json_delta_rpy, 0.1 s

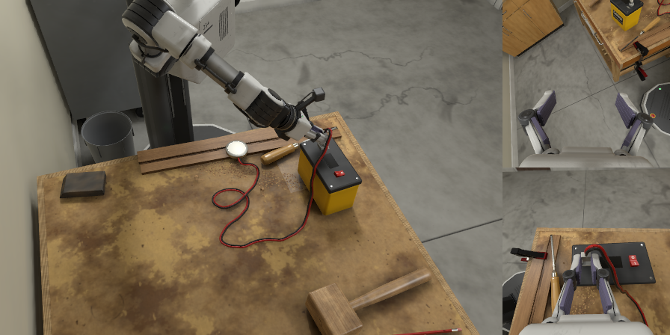R 621 -316 1046, 48 55 -69, 75 -66 0, 15. L 588 219 1241, 48 -54 -69, -88 -34 -34, 96. Camera 840 -1163 1924, -28 58 -76, 89 46 2

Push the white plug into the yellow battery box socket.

{"right": {"grip": 0.01}}
